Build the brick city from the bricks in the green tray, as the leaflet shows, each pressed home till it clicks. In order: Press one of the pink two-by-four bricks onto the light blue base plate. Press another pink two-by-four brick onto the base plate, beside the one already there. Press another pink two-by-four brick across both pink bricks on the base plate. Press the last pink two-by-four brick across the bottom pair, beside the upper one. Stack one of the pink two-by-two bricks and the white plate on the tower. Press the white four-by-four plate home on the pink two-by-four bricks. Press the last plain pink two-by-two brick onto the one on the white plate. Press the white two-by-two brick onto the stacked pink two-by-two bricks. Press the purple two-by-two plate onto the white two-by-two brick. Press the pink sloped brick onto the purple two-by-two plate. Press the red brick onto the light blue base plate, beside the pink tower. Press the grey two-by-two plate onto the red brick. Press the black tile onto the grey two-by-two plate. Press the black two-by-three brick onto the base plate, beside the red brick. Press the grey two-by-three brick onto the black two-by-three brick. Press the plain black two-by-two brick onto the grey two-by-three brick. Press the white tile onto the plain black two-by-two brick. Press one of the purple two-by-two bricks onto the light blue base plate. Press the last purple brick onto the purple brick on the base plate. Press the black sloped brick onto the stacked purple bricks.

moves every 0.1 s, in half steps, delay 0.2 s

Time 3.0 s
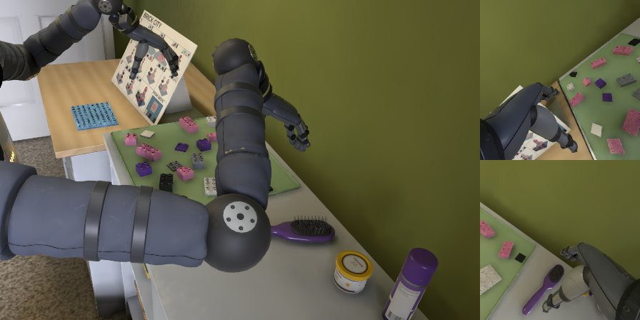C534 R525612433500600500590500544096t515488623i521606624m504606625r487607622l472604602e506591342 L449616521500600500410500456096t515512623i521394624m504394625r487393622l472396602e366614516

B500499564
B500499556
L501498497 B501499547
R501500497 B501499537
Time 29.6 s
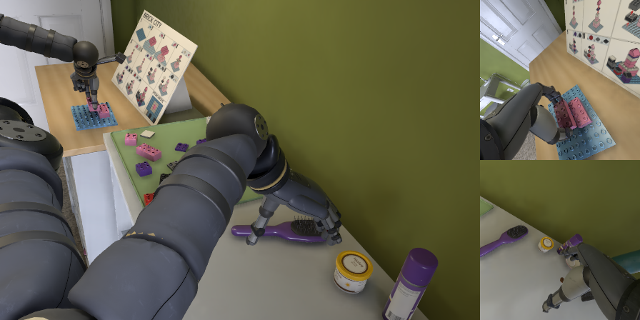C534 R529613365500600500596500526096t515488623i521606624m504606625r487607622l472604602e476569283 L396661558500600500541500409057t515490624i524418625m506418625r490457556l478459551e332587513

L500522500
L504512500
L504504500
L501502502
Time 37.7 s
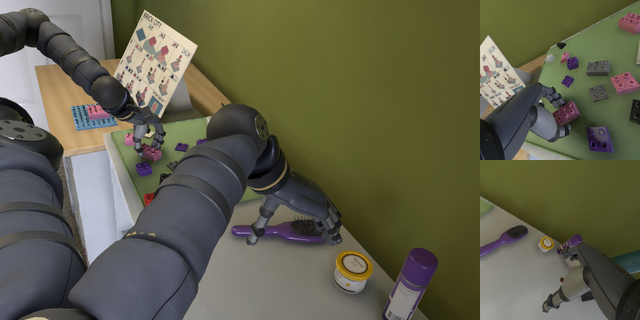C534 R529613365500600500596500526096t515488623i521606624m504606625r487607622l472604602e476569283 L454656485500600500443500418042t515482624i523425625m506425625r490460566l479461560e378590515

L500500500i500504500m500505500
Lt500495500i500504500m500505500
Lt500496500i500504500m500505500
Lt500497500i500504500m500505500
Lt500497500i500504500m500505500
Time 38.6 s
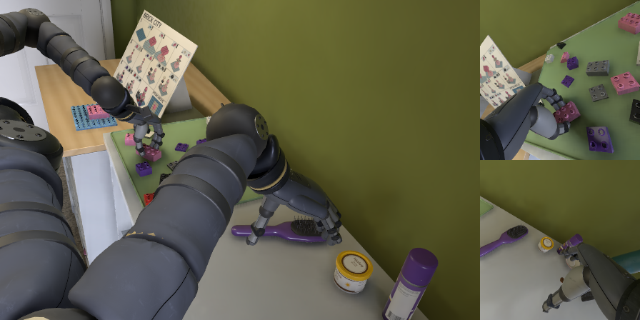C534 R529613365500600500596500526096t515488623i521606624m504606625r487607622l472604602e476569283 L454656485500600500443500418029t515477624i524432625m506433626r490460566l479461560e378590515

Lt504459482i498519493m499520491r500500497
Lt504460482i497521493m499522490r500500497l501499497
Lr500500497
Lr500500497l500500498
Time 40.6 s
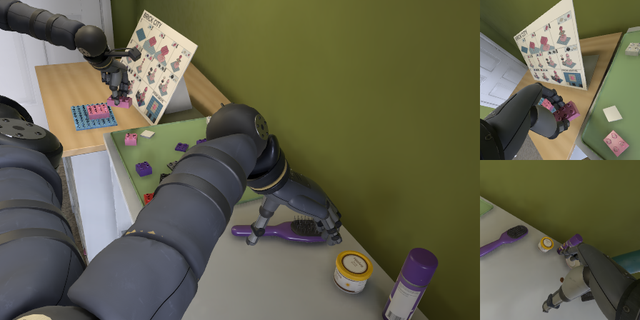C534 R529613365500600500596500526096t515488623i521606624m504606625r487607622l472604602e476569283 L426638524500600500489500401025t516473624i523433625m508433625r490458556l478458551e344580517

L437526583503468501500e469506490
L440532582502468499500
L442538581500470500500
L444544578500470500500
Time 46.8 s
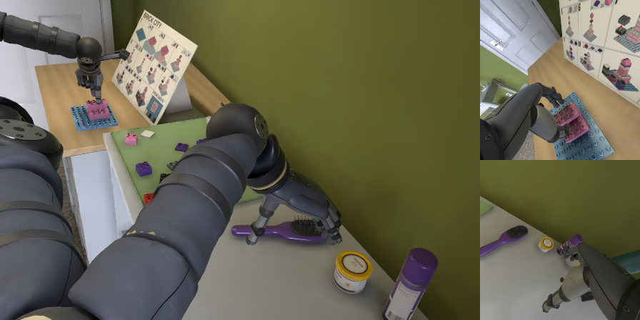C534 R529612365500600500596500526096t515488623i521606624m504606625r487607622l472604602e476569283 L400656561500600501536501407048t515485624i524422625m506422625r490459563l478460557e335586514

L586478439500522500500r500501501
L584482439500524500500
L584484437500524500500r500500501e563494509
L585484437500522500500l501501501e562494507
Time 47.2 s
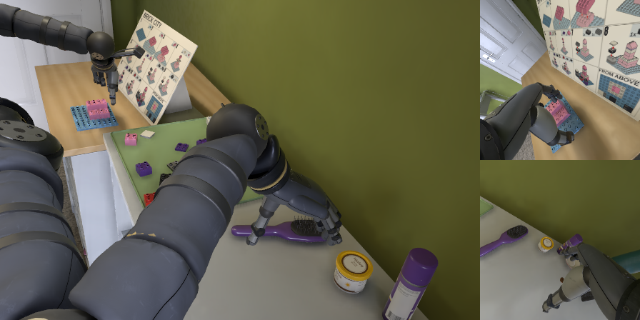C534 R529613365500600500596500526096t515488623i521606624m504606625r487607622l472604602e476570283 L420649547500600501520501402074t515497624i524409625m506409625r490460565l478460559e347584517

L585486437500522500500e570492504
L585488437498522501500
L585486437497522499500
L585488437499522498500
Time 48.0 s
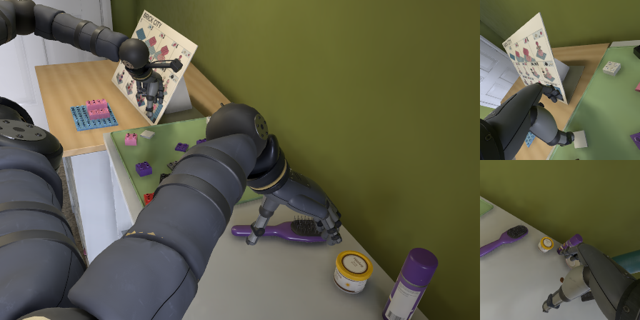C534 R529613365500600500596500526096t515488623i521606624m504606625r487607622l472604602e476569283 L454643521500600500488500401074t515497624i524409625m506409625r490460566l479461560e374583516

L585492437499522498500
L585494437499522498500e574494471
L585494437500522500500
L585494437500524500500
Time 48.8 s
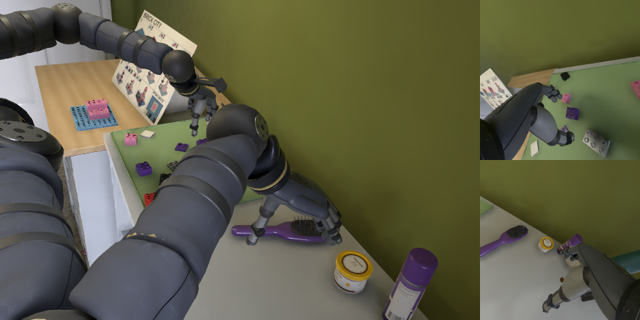C534 R529613365500600500596500526096t515488623i521606624m504606625r487607622l472604602e476570283 L491640493500600500455500411074t515497624i524409625m506408625r490460566l479461560e406582503

L584502437501522497500e559504440
L584510437501522497500e555524435
Re500494500 L576520445499520498500e549536437
L560532455499516498500
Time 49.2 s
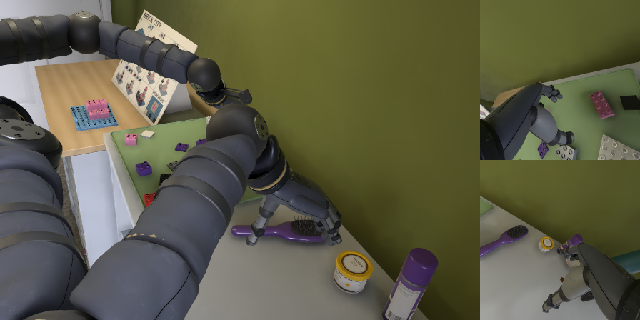C534 R529613365500600500596500526096t515488623i521606624m504606625r487607622l472604602e477570283 L510640479499600500441499419074t515497624i524409625m506408625r490460566l479461560e420583490

L539538473501510497500
L519540487502506499500
L506526498
L501510502499500498500
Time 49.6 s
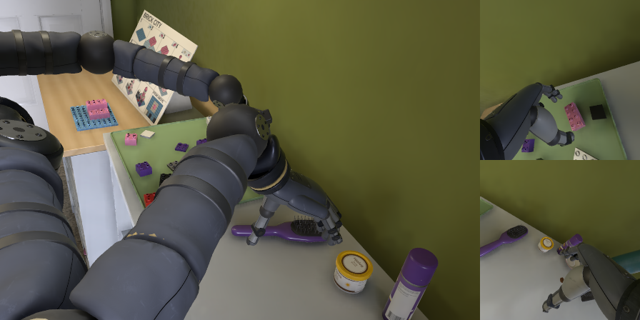C534 R529613365500600500596500526096t515488623i521606624m504606625r487607622l472604602e476570283 L523646469500600500432500427074t515497624i524409625m506408625r490460566l479461560e429590477

L499500503
hold
hold
hold
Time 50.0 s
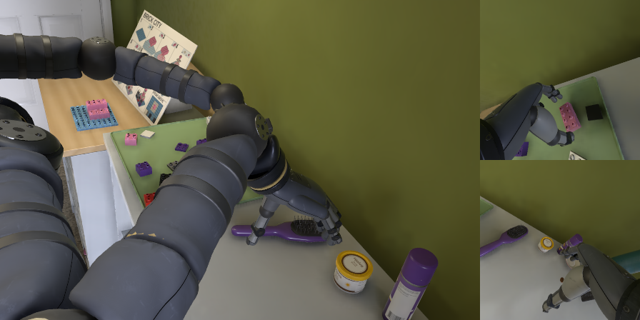C534 R529613365500600500596500526096t515488623i521606624m504606625r487607622l472604602e476570283 L524649469500600500431500428074t515497624i524409625m506408625r490460566l479461560e430592476

L500510500
L501522502500502500500
L500528500
L500526500
L500520500e497520497
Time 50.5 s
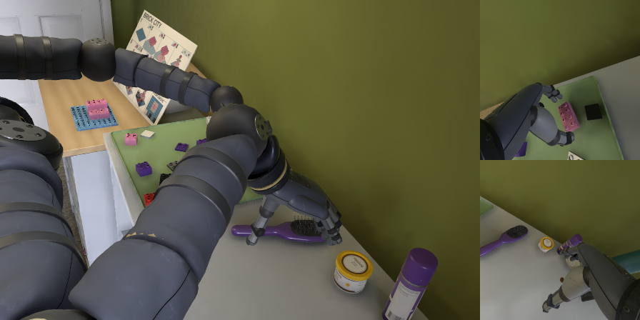C534 R529613365500600500596500526096t515488623i521606624m504606625r487607622l472604602e476570283 L524652469500600500430500428074t515497624i524409625m506408625r490460566l479461560e430594475

L498512501e499524496
L498506501e497514499
hold
hold
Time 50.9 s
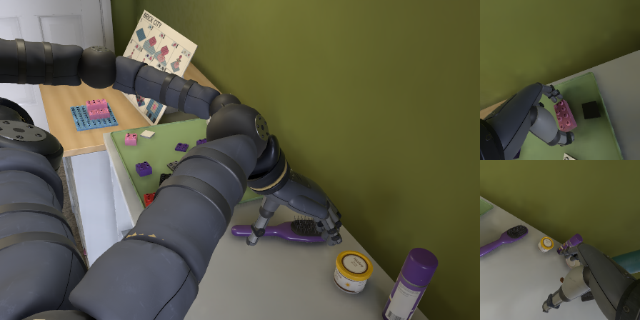C534 R529612365500600500596500526096t515488623i521606624m504606625r487607622l472604602e476569283 L524656469500600500430500428074t515497624i524409625m506408625r490460566l479461560e429597475

Lt500493500i500505500m500505500
Li500506500
Lt500493500i500506500m500505500
Lt500494500i500506500m500505500
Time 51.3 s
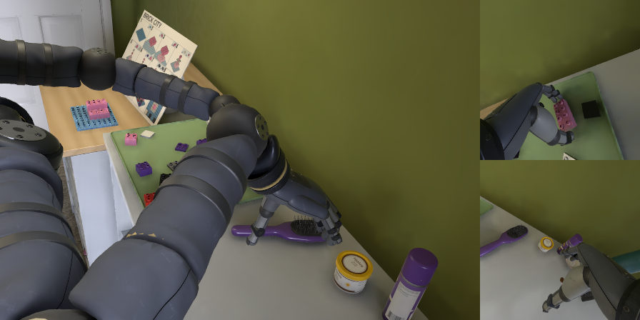C534 R529613365500600500596500526096t515488623i521606624m504606625r487607622l472604602e476570283 L524656469500600500430500428069t515494624i524411625m506411625r490460566l479461560e429597475

Lt500499500i500501500m500505500
hold
Lt501484499i499508500m500506499r500500499l500500499
Lt502466495i499516499m500513498r500500497l500500497
Lt503455488i498522497m500519496l501500497
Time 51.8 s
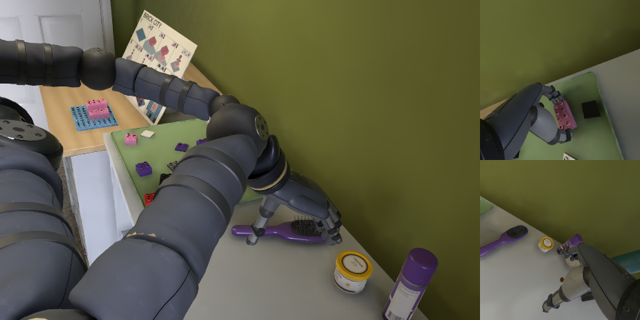C534 R529613365500600500596500526096t515488623i521606624m504606625r487607622l472604602e476570283 L524656469500600500430500428062t515492624i524415625m506416625r490460566l479461560e429597475

Li498522497m500520495r500500497
Lt503456487i498524496m499522495r500500497l501499497
hold
Lr500500497
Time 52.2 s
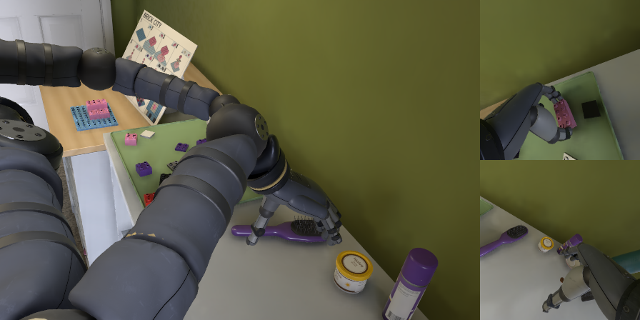C534 R529613365500600500596500526096t515488623i521606624m504606625r487607622l472604602e476570283 L524656469500600500430500428057t515488624i524416625m506416625r490460563l479461557e429597475

L498498501t504457487r500500497l500500498
L495480504
L486458509500502500500r500499497l500500498
L463448526500504500500
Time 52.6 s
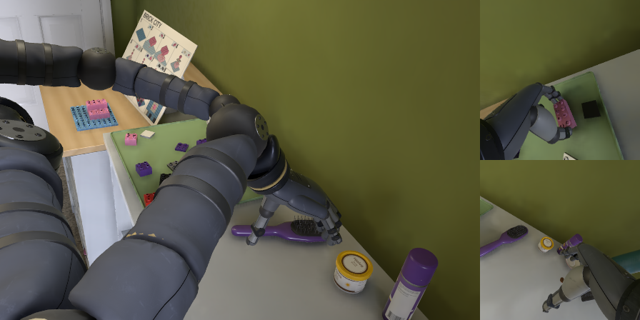C534 R529613365500600500596500526096t515488623i521606624m504606625r487607622l472604602e476570283 L524656469500600500430500428057t515488625i524416625m506416625r490460560l479460554e429597475

L437452544500504500500
L421462557500506500500r499499499l500499499e431478589
L414472561498508501500e421482587
L410482563498508501500e414490579
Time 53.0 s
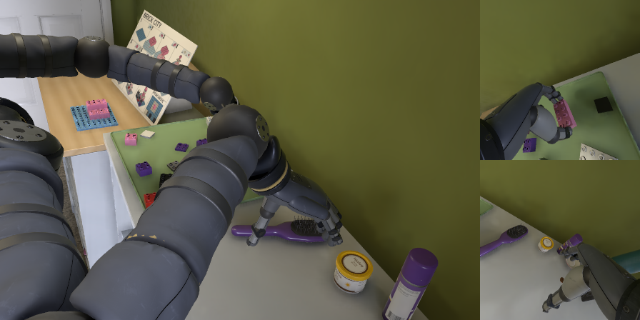C534 R529613365500600501596500526096t515488623i521606624m504606625r487607622l472604602e476570283 L517646474500600500429500430057t515488625i524416625m506416625r491459557l479460552e423593486

L410486563501508502500r500499499l500499499e410494569
L408490563501508502500e406492562
L408492563498506501500e401492555
L408492563498506501500e398490548
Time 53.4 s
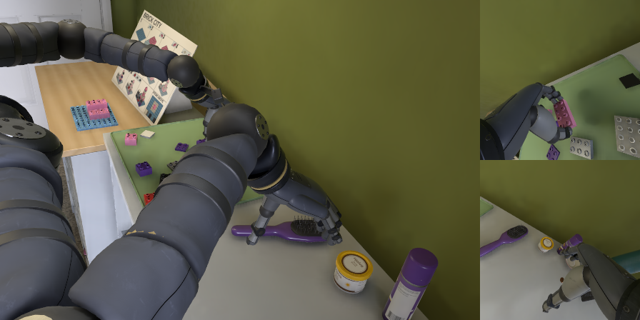C534 R529613365500600500596500526096t515488623i521606624m504606625r487607622l472604602e476569283 L498642488500600501425501434057t515488625i524416625m506416625r490458556l478459551e404591503

L410492563498508501500
L410494563501508502500
L410496563501508502500
L410500563498508501500e390492515
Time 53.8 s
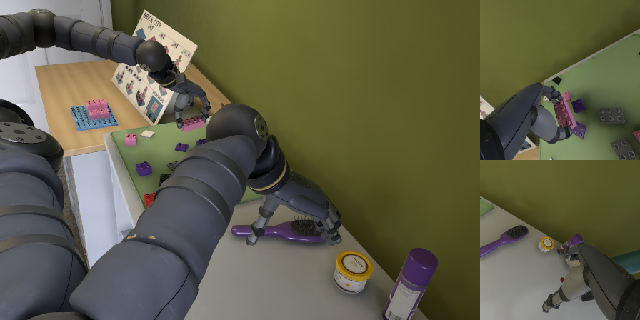C534 R529613365500600500596500526096t515488623i521606624m504606625r487607622l472604602e476571283 L478640501501600500421500438057t515488625i524416625m506416625r490458556l478458551e382589514

L410500563498506501500e394490507
L408502563501506502500e397494499
L409504561501508502500e397494493
L410504563500508500500e403494486
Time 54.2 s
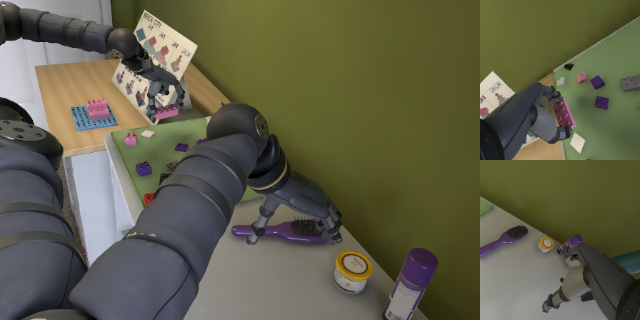C534 R529613365500600500596500526096t515488623i521606624m504606625r487607622l472604602e476570283 L456639517500600500418500443057t515488625i524416625m506416625r490458556l478458551e354588517

L410506563500508500500e406490481
L410508563498506501500
L411508565498506501500
L410510563500508500500
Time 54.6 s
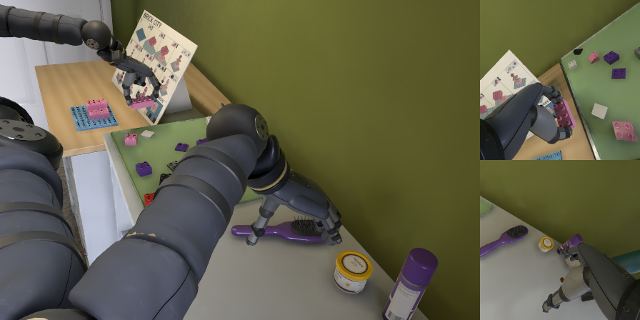C534 R529613365500600500596500526096t515488623i521606624m504606625r487607622l472604602e476570283 L439641529500600500415500448057t515488625i524416625m506416625r490458556l478458551e338586515

L412514562500508500500
L411518560500508500500
L413524560500506500500
L424534554500506500500
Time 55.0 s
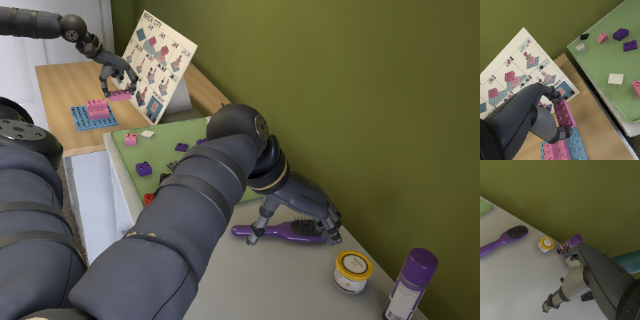C534 R529613365500600500596500526096t515488623i521606624m504606625r487607622l472604602e476570283 L420643542500600500412500452057t515488625i524416625m506416625r490458556l478458551e322585509

L437542544500506500500
L460544530
L480542514
L495526504
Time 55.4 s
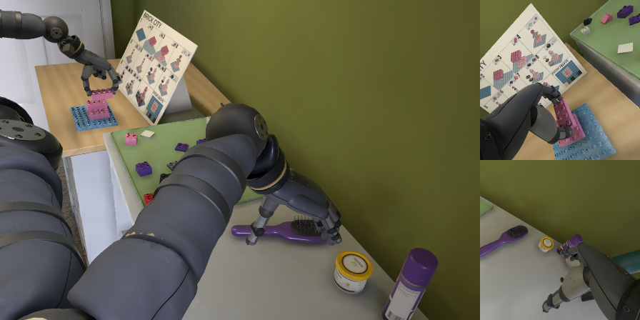C534 R529612365500600500596500526096t515488623i521606624m504606625r487607622l472604602e476570283 L404650554500600499410500457057t515488625i524416625m506416625r490458556l478458551e314585505

L500508500503500501500
hold
hold
L498512494
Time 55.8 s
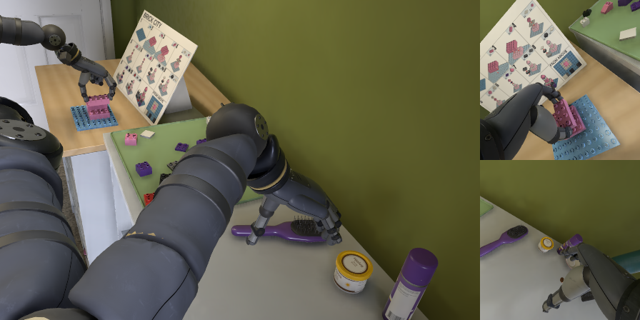C534 R529613365500600500596500526096t515488623i521606624m504606625r487607622l472604602e476570283 L401656556500600500410500457057t515488625i524416625m506416625r490458556l478458551e315586505

L497524491498500501500
L497528492
L499526498
L501518502
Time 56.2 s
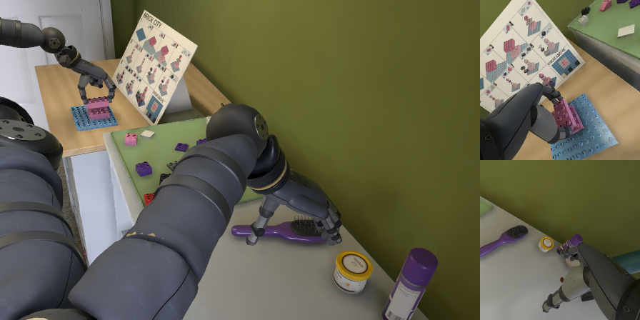C534 R529613365500600500596500526096t515488623i521606624m504606625r487607622l472604602e476570283 L401658555499600500410499457057t515488625i524416625m506416625r490458556l478458551e314586505

L500508504
L500502504
L499502503
L498502501500498500500
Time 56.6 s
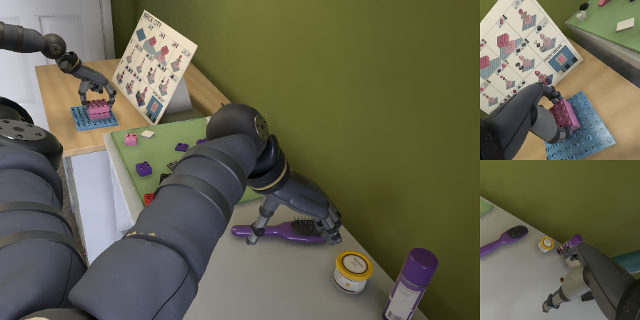C534 R529613365500600500596500526096t515488623i521606624m504606625r487607622l472604602e476570283 L401662555499600499410499457057t515488625i524416625m506416625r490458556l478458551e315587505

L497502499500496500500
hold
L499502498500502500500
L501502497500506500500
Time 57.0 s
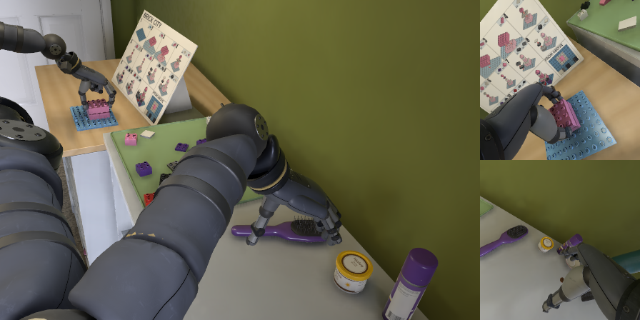C534 R529613365500600500596500526096t515488623i521606624m504606625r487607622l472604602e476570283 L400662555500600500410499455057t515488625i524416625m506416625r490458556l478458551e315587505

L504502499500506500500
L503502501500502500500
L501502504500498500500
L499502503500496500500
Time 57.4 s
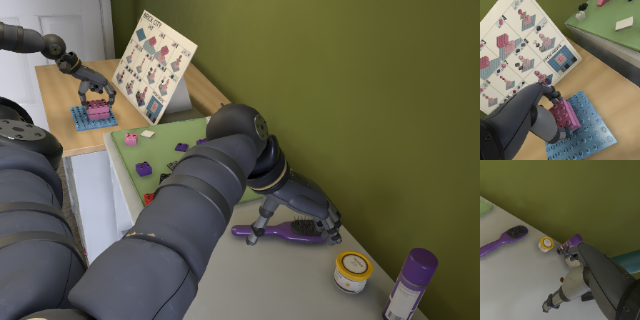C534 R529613365500600500596500526096t515488623i521606624m504606625r487607622l472604602e476570283 L400662555500600500409500458057t516488625i524416625m506416625r490458556l478458551e316588505

L496502501500496500500
L498504501
L500508500500500500500
L499516498500502500500
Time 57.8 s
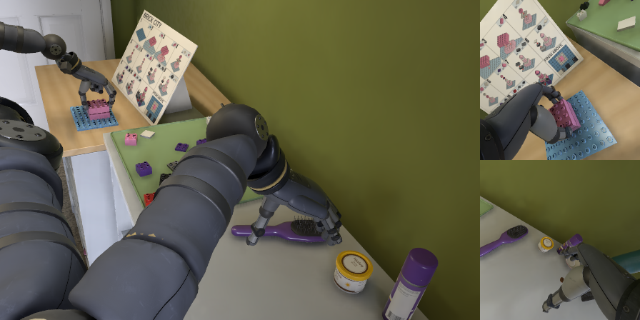C534 R529613365500600500596500526096t515488623i521606624m504606625r487607622l472604602e476570283 L400662555500600500410499456057t515488625i524416625m506416625r490458556l478458551e315588505

L499524498
L500534500497500503500
L500540500496500506500
L498538501
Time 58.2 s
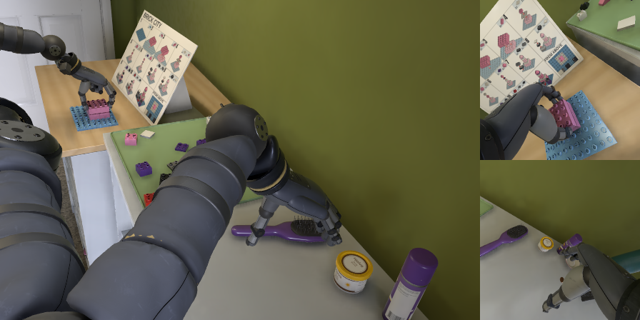C534 R529613365500600501596500526096t515488623i521606624m504606625r487607622l472604602e476569283 L401663555500600501410501457057t515489624i524416625m506416625r490458556l478458551e316588506

hold
L495534498500502500500
L495532498500502496500
L495532498500500496500
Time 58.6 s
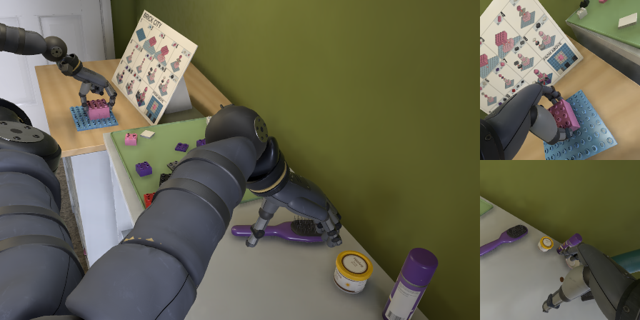C534 R529613364500600501596500526096t515488623i521606624m504606625r487607622l472604602e476569283 L401664555499600500410499456057t515490624i523418625m506418624r490458556l478458551e317588506

L496530500498500501500
L497524499
L497516499496502506500
L497510499496502506500
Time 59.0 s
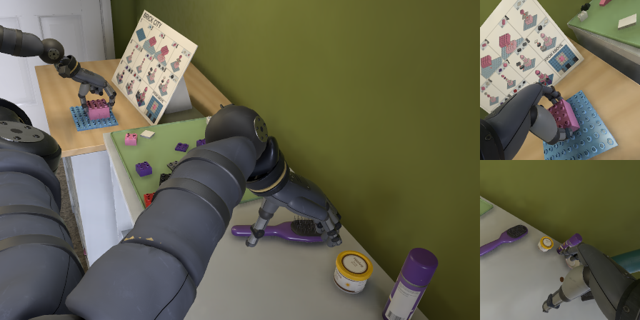C534 R529613364500600501596500526096t515488623i521606624m504606625r487607622l472604602e476569283 L401664555503600502410503456057t515490624i523418625m505418624r490458556l478458551e315588505

L497506499
hold
hold
L499504498
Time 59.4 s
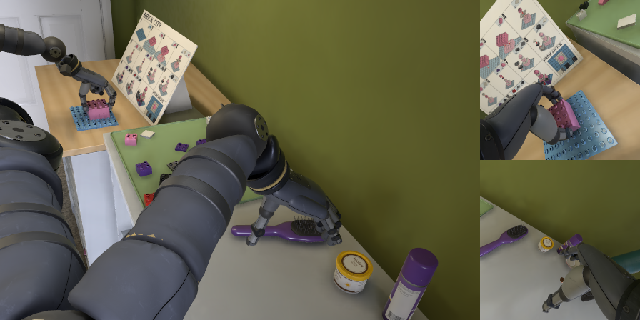C534 R529613365500600500596500526096t515488623i521606624m504606625r487607622l472604602e476570283 L401664555501600501410501457057t515490624i523418625m505418624r490458556l478458551e316588506

L499500498t502465492i499517498m500515497
Lt500488499i500506500m500505499
Lt500501500i500499500m500499500
Lt500502500i500498500m500498500
Lt500503500i500497500m500497500
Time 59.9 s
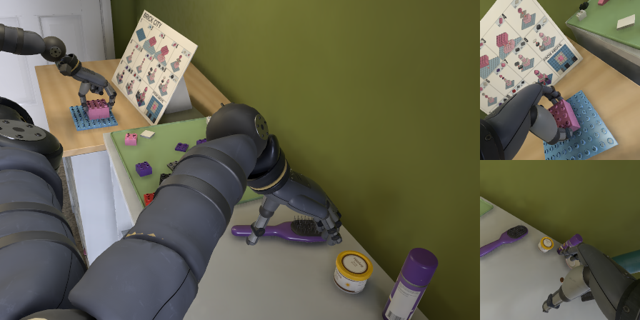C534 R529613365500600500596500526096t515488623i521606624m504606625r487607622l472604602e476570283 L401664555500600500410501457059t515490624i524417625m506417624r490458556l478458551e316588505

Lt500503500i500496500m500496500
Lt500508499i500492500m500492500r500500503l500501504
Lt500504500i500496500m500495501r500501504l500501503
Lt500501500i500499500m501499501r500502507l501502506
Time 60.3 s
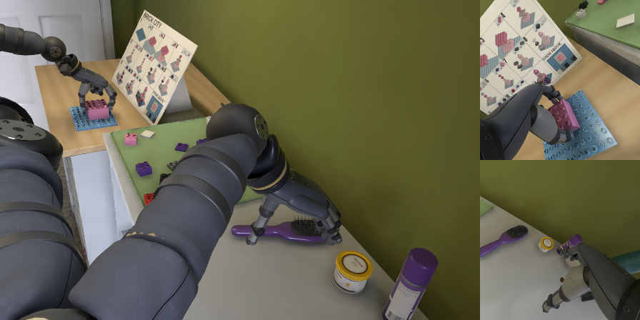C534 R529613365500600500596500526096t515488623i521606624m504606625r487607622l472604602e476570283 L400664555500600500410500457065t515494624i524414625m506414624r490458556l478458551e316588506

Lr500501504l500500503
L500496500t500498500r500500504l500500503
L500478500r500500502l500500502
L503456497t500495500i500506500m500504500r500501503l501501503
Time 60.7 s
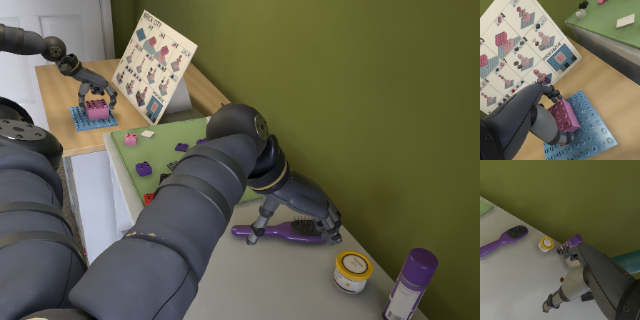C534 R529613365500600500596500526096t515488623i521606624m504606625r487607622l472604602e476570283 L400664555500600500410500457072t515497624i524410625m506410625r490459562l479460556e316588506

L518442479500508500500t500487500i500513500m500512500
L537438456500518500500t500487500i500513500m500512500e499484503
L554448438500526500500t500496500i500502500m500502500
L565462427500532500500t501484498i499508499m500507498r500500499l500500499
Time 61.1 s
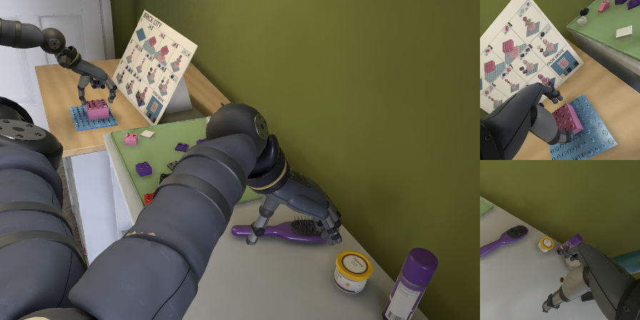C534 R529612365500600500596500526096t515488623i521606624m504606625r487607622l472604602e476570283 L402656553500600500409500459062t515492624i524416625m506415625r490460565l479461559e314586505

L569478421498534501500t500497500i500502500m500503500r500500501l500500501
L571484421498534501500t500501500i500501500m500502500l500500501
L571486421500536500500t501489498i500507499m500507499r500500499l500500499
L571486421500536500500t500502500i500500501m500501500r500499500l500500499e547502523
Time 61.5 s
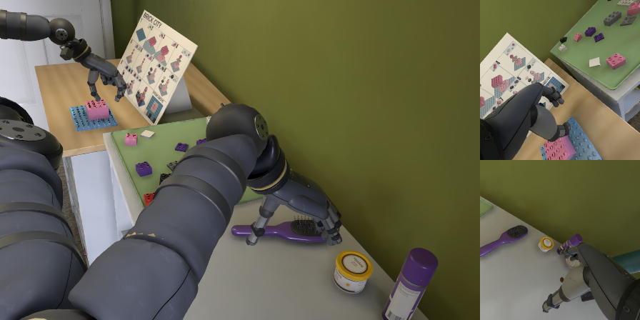C534 R529613365500600500596500526096t515488623i521606624m504606625r487607622l472604602e476570283 L415647538500600500402500480038t515478624i523426625m506424624r490460565l479461559e318585507

L570488419498534501500e556500524
L572488418500534500500t499507501m500497501r500500501l500500501e562502524
L570490419500534500500
L571490421499534498500
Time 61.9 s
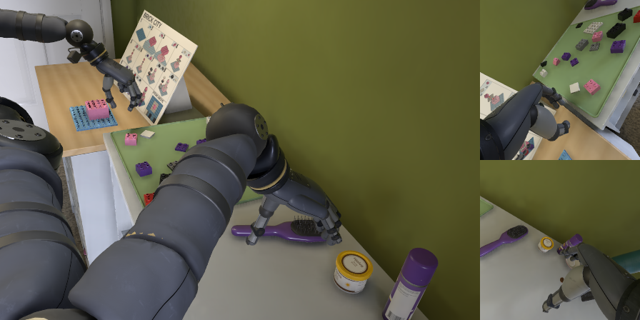C534 R529612365500600500596500526096t515488623i521606624m504606625r487607622l472604602e476569283 L430644521499600500400499506037t515478624i523426626m507426625r490459566l478461559e329586512

L571490421497534499500
L570494419498536501500
L570494419500536500500e591502509
L572492418499534498500
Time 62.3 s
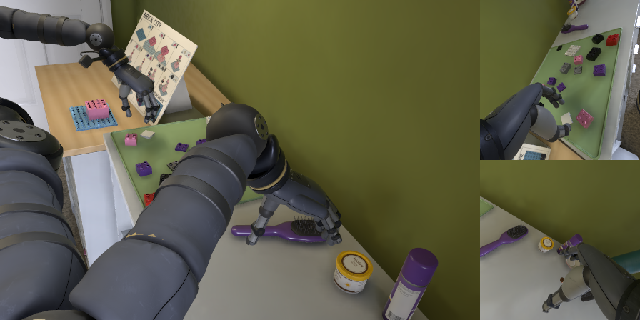C534 R529613365500600500596500526096t515488623i521606624m504606625r487607622l472604602e476570283 L446642503500600500405500532042t515482624i523425626m507425625r490460566l478461560e345588516

L571492421499534498500
L570496419500534500500
L571500421500534500500
L569506421500534500500e598510477
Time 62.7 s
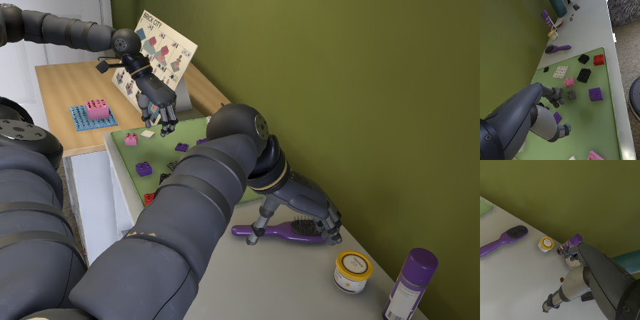C534 R529613365500600500596500526096t515488623i521606624m504606625r487607622l472604602e476570283 L463640483500600500419500558042t515482624i523425626m507425625r490460566l478461560e371590516

L563518428499530498500e588512472
L553528440499526498500e574518471
L533538462499516498500e549520478
L515538482500508500500e525520487
